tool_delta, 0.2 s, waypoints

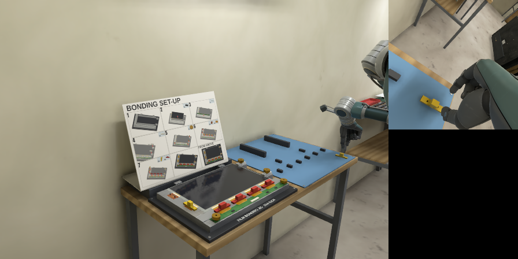R 700 499 1376, 0 100 0, 74 0 67, 14, tips 15 26 124, 15 68 125, 6 44 74, -10 40 66, -21 39 60. Base. Camera 565, 0 30 95, 100 -1 0

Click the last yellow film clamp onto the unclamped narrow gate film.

R505499515501499500499t500500500i500499500m500500500r500500500l500500500 B500500500
